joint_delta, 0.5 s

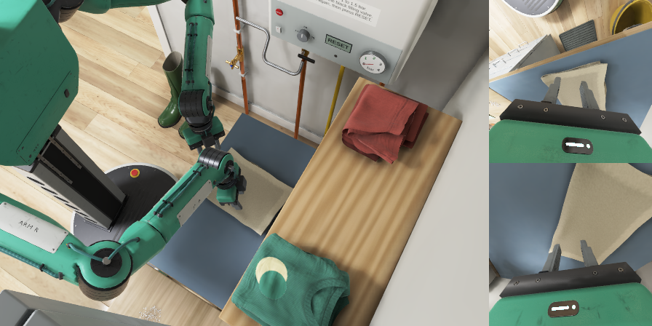R joints 74 5 -107 81 61 -71 68, 584 65 979, 24 -4 -97, -29 95 -11, 40. L joints 46 51 -81 121 46 -65 31, 449 166 980, 20 -23 -95, 66 75 -4, 40. Torso joints 866. Base. Camera 816 -273 2142, -20 35 -91, 92 38 -6

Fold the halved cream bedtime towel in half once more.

R509526482580490530380504 L544518472480573512284504 B500500500
